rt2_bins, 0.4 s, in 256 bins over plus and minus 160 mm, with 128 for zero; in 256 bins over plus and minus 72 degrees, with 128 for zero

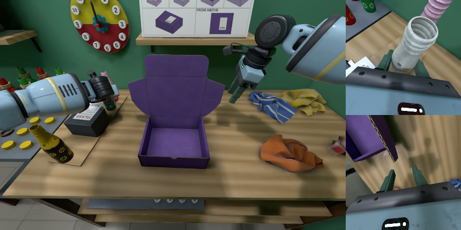R 623 -216 972, 9 18 -98, 98 -21 5, 46. L 773 334 860, 67 37 -64, 47 -88 -1, 53. Base. Head 0 43. Camera 218 0 1251, 73 0 -68, 0 -100 0

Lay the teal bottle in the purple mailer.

0 128 128 128 128 128 128 149 122 113 162 128 128 128 145 128 128 128 128 128
